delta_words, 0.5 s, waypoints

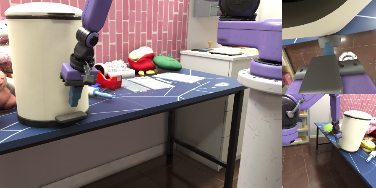R -207 242 776, -29 93 23, 79 9 61, 0. Camera 335, 0 27 96, 100 -2 0

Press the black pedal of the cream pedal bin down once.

R left 9 down 37 away 2 open 1
